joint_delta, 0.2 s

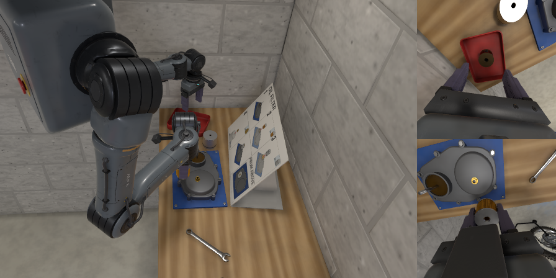R joints -16 1 -21 111 -39 -98 90, 285 -74 988, 0 0 -100, -51 -86 0, 46. L joints 16 -1 -4 77 6 -93 103, 523 219 981, 0 0 -100, -97 -25 0, 77. Torso joints 759. Base. Camera -156 -711 1879, 47 55 -69, 80 -59 7

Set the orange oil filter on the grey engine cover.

R575466481434520482498499 L500500501499500500500500 B500500500
